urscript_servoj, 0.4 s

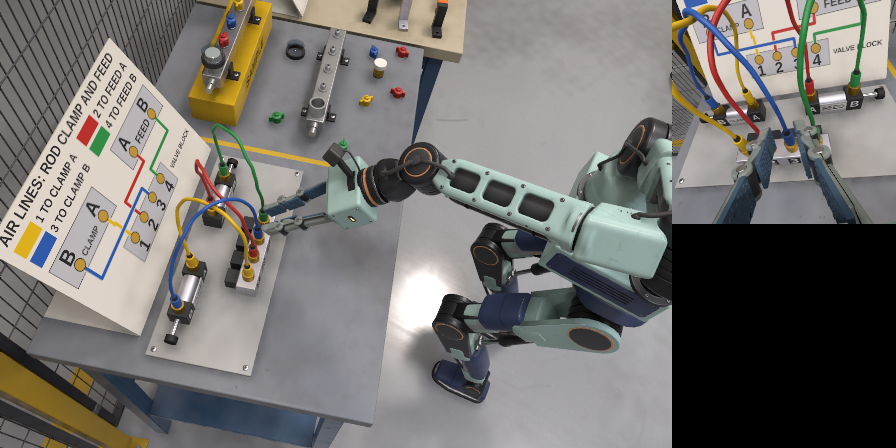R joints -98 62 -77 114 -55 -38 -77, 544 413 131, 69 40 -60, 50 -87 -1, 27. Torso joints 331. Camera 276 804 936, 19 -47 -86, -85 -52 10
servoj([-1.7020, 1.0823, -1.3512, 1.9975, -0.9637, -0.6591, -1.3362])
rq_move(205)
set_torso([0.331])

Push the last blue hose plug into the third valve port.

servoj([-1.7387, 1.3255, -1.5279, 1.9962, -0.9565, -0.8608, -1.1284])
